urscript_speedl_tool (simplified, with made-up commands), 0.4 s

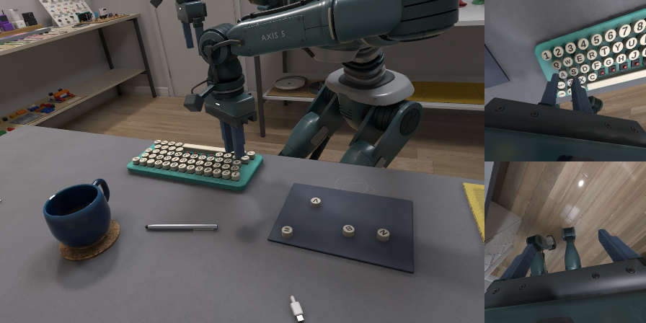R -157 199 984, 0 100 0, -41 0 91, 110. L -50 327 586, 0 100 0, -60 0 80, 23. Base. Camera 385, -5 52 85, 99 10 0

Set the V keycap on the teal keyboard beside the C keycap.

right: speedl(in_tool([0.000, 0.000, 0.000, 0.00, 0.00, 0.00]), a=5)
right: rq_move(0)
left: speedl(in_tool([-0.048, -0.263, 0.003, -0.01, -0.01, 0.47]), a=5)
left: rq_move(202)
set_base([0.000, 0.000, 0.000])
